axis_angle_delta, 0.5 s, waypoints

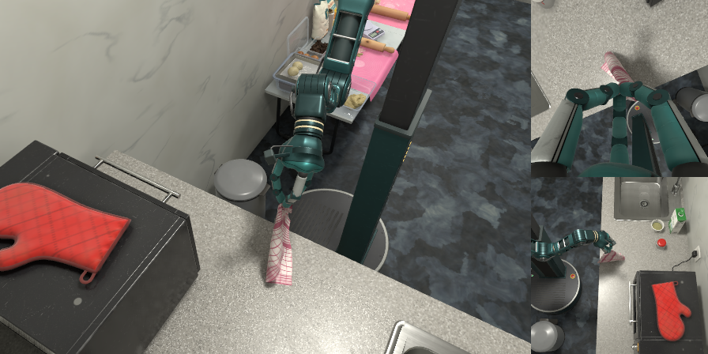R 9 542 1133, 6 39 -92, 55 -78 -30, 1, tips 0 -9 152, 7 4 153, -8 5 153. Camera -203 1060 1872, 29 -57 -77, -88 -48 2

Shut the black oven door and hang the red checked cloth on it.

position: 10.7 0.6 16.4; rotation: 0.98 -0.17 0.11 21.7; gripper: 2.9; thumb: 0.0 2.5 -1.6; index: -3.0 -1.8 -2.6; middle: 3.0 -1.8 -2.6
